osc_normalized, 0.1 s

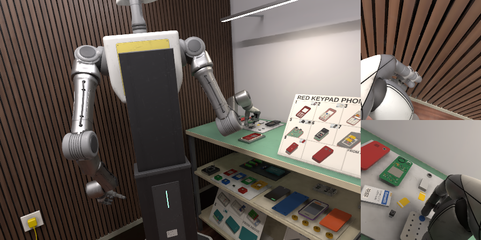R 267 -644 882, 13 4 -99, 32 -95 0, 27, tips 15 20 123, 17 78 124, 7 48 70, -11 45 62. L 168 250 623, 36 -66 -66, -63 -69 36, 104, tips 9 10 133, 25 -112 135, 6 -113 135, -11 -113 131. Base. Camera -1014 68 1319, 95 -18 -25, -22 -97 -11

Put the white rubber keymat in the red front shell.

[-0.076, 0.047, 0.044, 0.000, 0.000, 0.000, 0.77, 0.000, 0.000, 0.000, 0.000, 0.000, 0.000, 0.000, 0.000, 0.000, 0.000, 0.000, 0.000, 0.000, 0.000, 0.000, 0.000, 0.000, 0.000, -1.00, 0.000, 0.000, 0.000, 0.000, 0.000, 0.000, 0.000, 0.000, 0.000, 0.000, 0.000, 0.000, 0.000, 0.000, 0.000]
